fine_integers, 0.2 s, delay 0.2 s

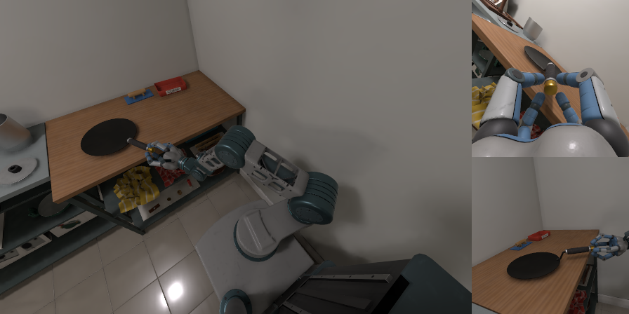R 612 181 52, 85 53 0, 53 -84 -11, 38, tips 0 -28 157, 29 0 157, 0 28 157, -28 0 157. Base. Camera 1 123 661, 49 -32 -81, -55 -83 0
61221,18097,5192,-18960,-4363,-18350,3765,0,-2819,15723,2853,0,15702,0,2845,15696,-2836,0,15684,0,0,0

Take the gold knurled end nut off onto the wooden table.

61182,18160,5208,-16711,3649,-12209,3768,0,-2843,15694,2899,0,15709,0,2852,15692,-2844,0,15679,-18,0,3
